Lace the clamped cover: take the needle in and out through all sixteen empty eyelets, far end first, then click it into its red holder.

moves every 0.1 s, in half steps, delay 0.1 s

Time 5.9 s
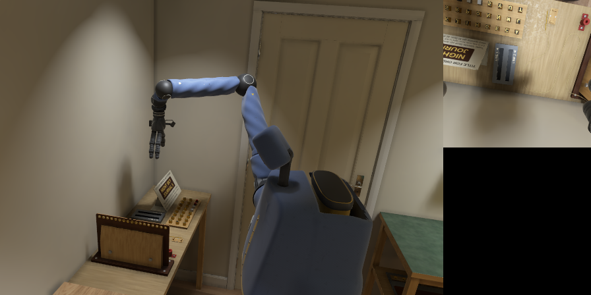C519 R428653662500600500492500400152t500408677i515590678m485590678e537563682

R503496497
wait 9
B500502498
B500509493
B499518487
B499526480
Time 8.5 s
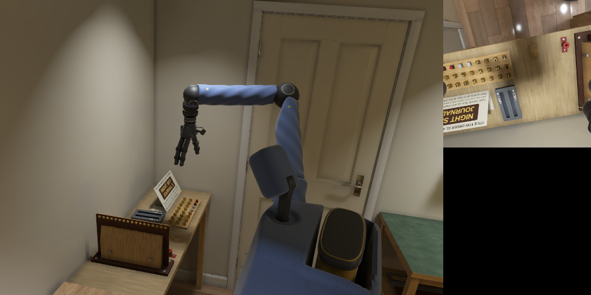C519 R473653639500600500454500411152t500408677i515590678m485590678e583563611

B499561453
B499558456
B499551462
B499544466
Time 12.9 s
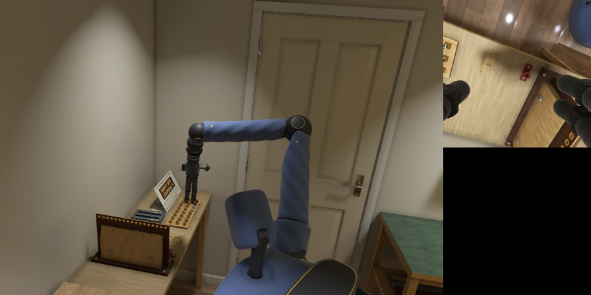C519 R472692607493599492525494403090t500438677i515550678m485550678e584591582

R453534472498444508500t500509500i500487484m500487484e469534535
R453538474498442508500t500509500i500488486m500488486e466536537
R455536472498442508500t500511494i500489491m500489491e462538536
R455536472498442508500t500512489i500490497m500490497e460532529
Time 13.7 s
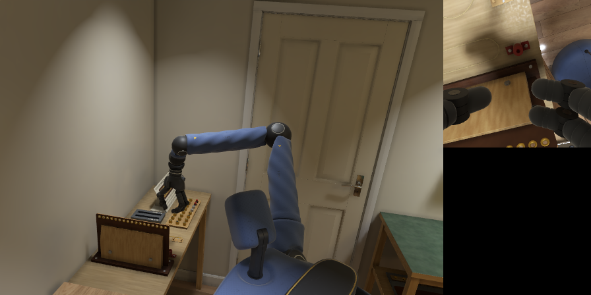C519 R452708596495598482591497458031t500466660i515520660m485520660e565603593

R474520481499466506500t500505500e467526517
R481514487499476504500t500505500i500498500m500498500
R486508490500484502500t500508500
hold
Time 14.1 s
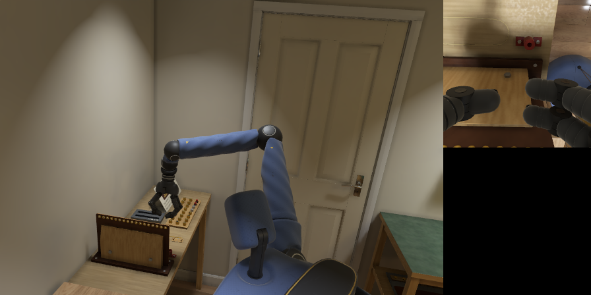C519 R447713593497598480598499481021t500473659i515517660m485517660e559606595

R499498496t500506500
Rt500501500
Rt500502499i500497499m500497499
Rt500502500i500499500m500499500
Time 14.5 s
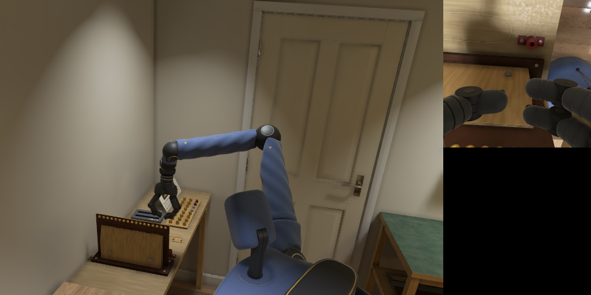C519 R446713593497598480598499482014t500479658i515516660m485516660e559606595

Rt500503499i500498499m500498499
R501496496t500502500i500501500m500501500
R500494494
R500494494
hold
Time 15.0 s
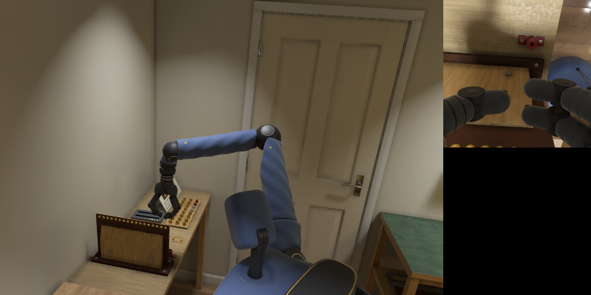C519 R446713592497598480598499482012t500482658i515516660m485516660e559605594

hold
R502502509501490502500
R503506521505476503500e491504502
R503512538509460504500e487516511
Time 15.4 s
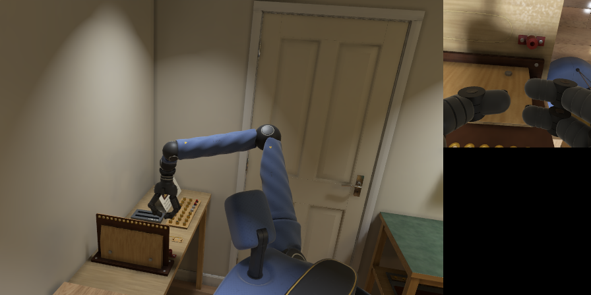C519 R446714594497598480599501488012t500482658i515517660m485517660e558605594

R503518552511448507500e483514510
R507524564513438507500e483506504
R507526564515436508500e487518511
R508538558513436505500e488526516
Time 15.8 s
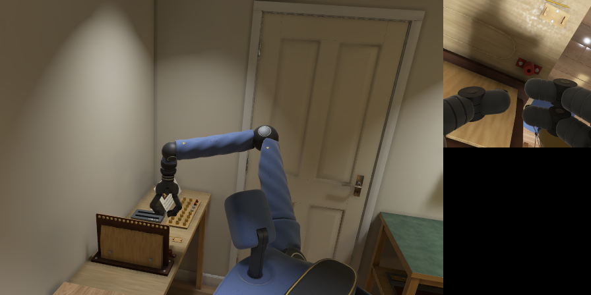C519 R447718607499599487596505528012t500482658i515517660m485517660e556608596

R509556554511436505500e484522513
R507572547511438505500e484536521
R506580541510440502500e488552532
R509588539508442502500e485550529
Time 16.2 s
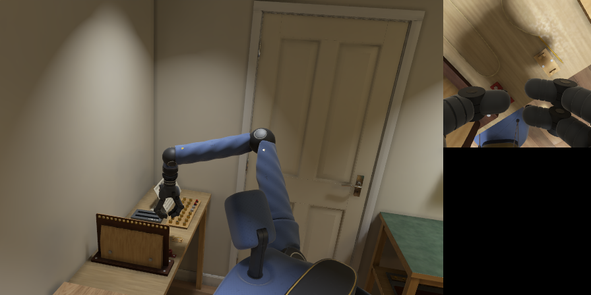C519 R449732618500600493572505570012t500482658i515517660m485517660e552615600

R511590540508442502500e481538520
R509588537507442504500e480532516
R508580535507446504500e482530514
R506558526505460503500e487526511
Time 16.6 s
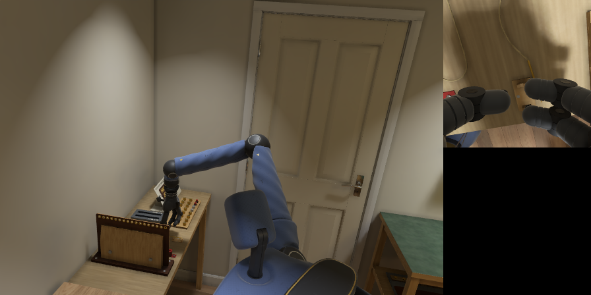C519 R451752628501600497535502594012t500482658i515517660m485517660e548621603

R504538516506474501500e491520510
R502514507504486501500
hold
hold
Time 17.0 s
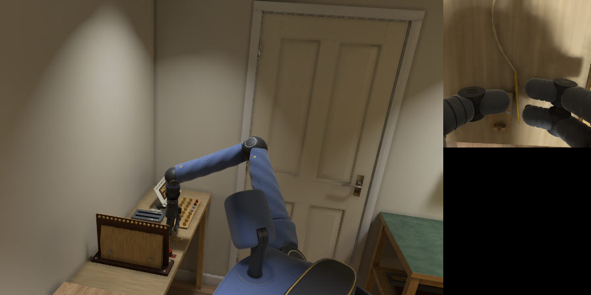C519 R452759631501600500518500598012t500482658i515517660m485517660e547623604

R491502496502496500500
R479508493500492500500
R469514490500488500500
R464516489500484500500
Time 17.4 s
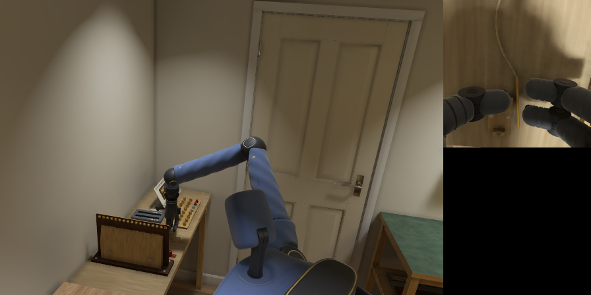C519 R449761631501600500514500599012t500482658i515517660m485517660e543624604

R462516488500482500500
R466516489501484502500e468526504
R480516491e485530511
R493512496500496502500e491524510
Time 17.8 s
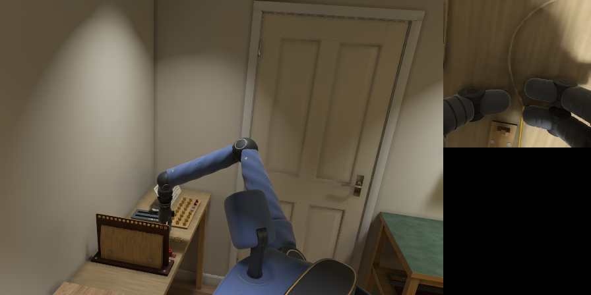C519 R442765629501600500503500600012t500482658i515517660m485517660e537626603

R499508498500498500500e492516506
R499506498
hold
Ri500501501m500501501
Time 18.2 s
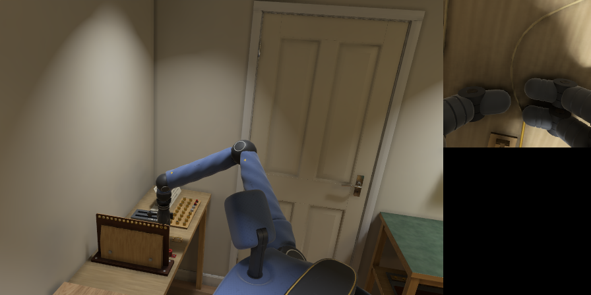C519 R440767629500600500501500600012t500482658i515516659m485516659e535628604

R500500498t500499501
hold
Rt500503501i500497501m500497501
Rt500504501i500496501m500496501
hold
Rt500504500i500495500m500495500
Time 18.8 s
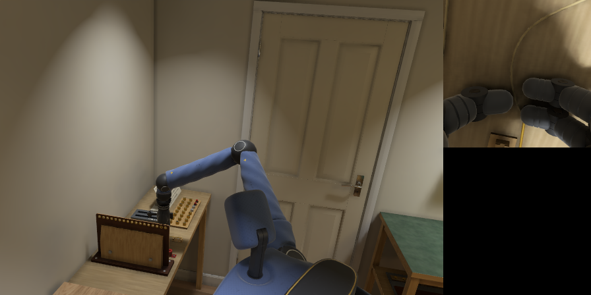C519 R440767629500600500501500600005t500485658i515513660m485513660e536628604

Rt500504500i500495500m500495500
Ri500495500m500495500
Rt500503500i500495500m500496500
Rt500503500i500496500m500496500
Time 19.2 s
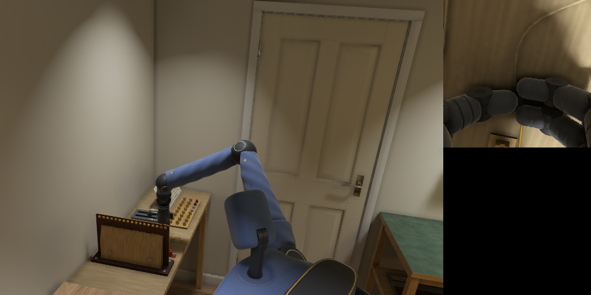C519 R440767629500600500501500600000t500489658i515508660m485508659e536628604

Rt500503501i500496501m500496501
Rt500504501i500496501m500496501
hold
Rt500505500
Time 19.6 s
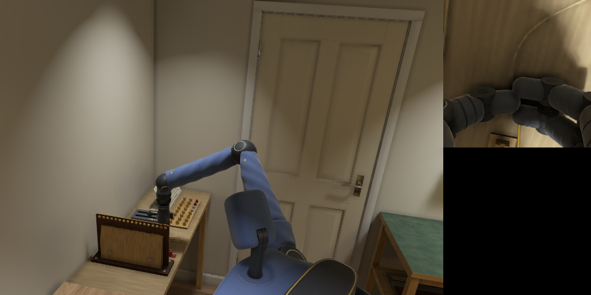C519 R440767629500600500501500600000t500492659i515505661m485505661e536628604

Rt500504497i500496498m500496498
Rt500508494i500492495m500492495
Rt500512491i500489493m500489493
Rt500510493
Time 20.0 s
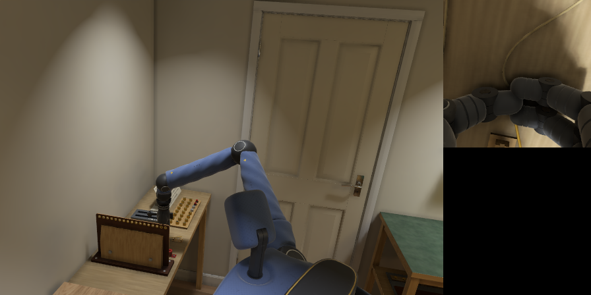C519 R440768629500600500501500600000t500494657i515502659m485502659e536629604

hold
Rm500492496
hold
R498496500
R493494502e493514504
R484492506e489526510
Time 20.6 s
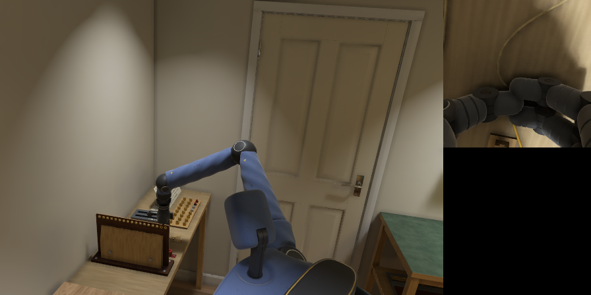C519 R440767629500600500501500600000t500495657i515502659m485502659e535629605

R477494511e485532511
R471496516e479538511
R469496517e479540511
R474496514e481542512
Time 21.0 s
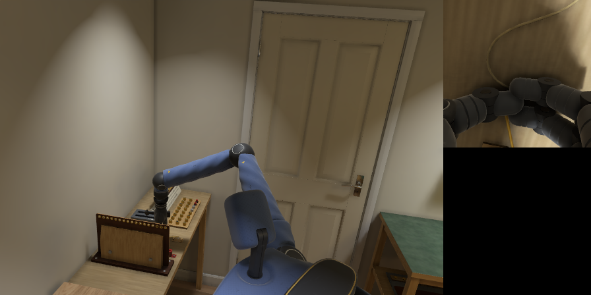C519 R434767632500600500501500600000t500495657i515502659m485502659e532636607

R479496511e483538510
R490498506
hold
hold
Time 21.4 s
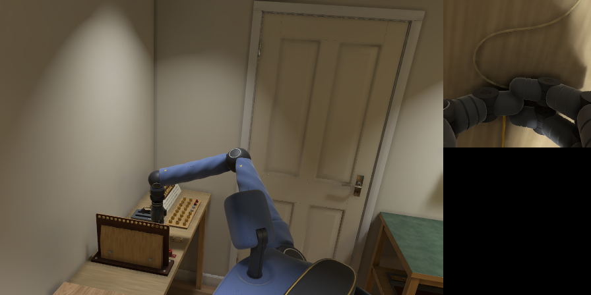C519 R431767635500600500501500600000t500495657i515502659m485502659e530640608

hold
Rt500504496i500497497m500498497
Rt500494500i500507500m500508500
Rt500488502i500514501m500514501
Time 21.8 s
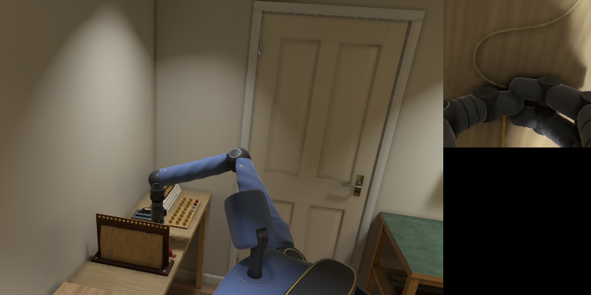C519 R431767635500600500501500600000t500494657i515503659m485503659e530640608

Rt500488503i500514502m500514502
Rt500492501
Rt500496500
Rm500501500
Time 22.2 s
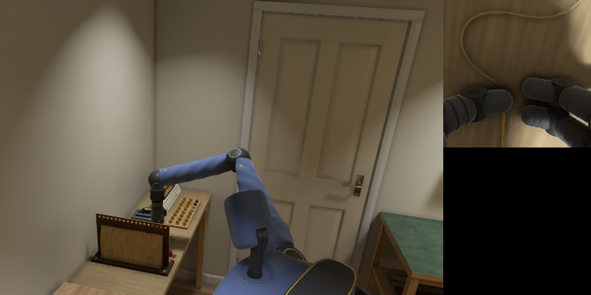C519 R431767635500600500501500600011t500483658i515516660m485516660e530639608

hold
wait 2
R499490496
R501482496t500500501
R510476494500504500500
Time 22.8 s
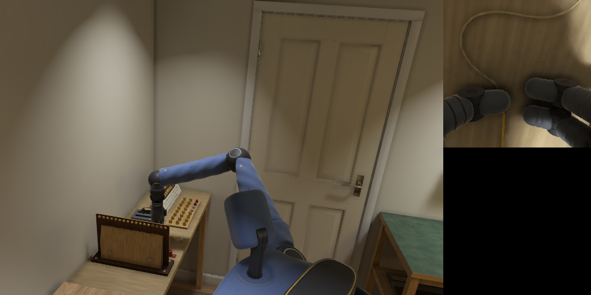C519 R431766635500600500501500600013t500481658i515517660m485517660e531639607

R520474493500506500500
R533474490500510500500
R540476487500512500500e541500510
R534482488500510500500
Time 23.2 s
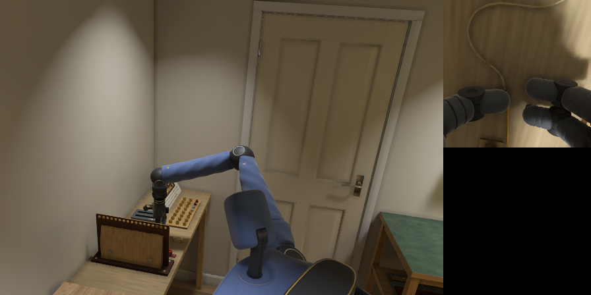C519 R436761633500600500507500600013t500481659i515517660m485517660e538636608

R523488491500506500500
R512494493
R505496497500502498500
hold
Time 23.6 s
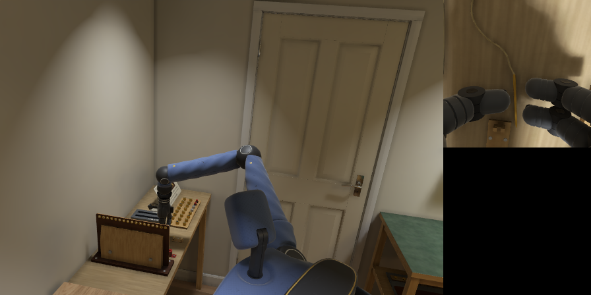C519 R440759632500600500511500599013t500481659i515517660m485517660e542635609

hold
hold
hold
R503506495500498500500
R506516493500494500500
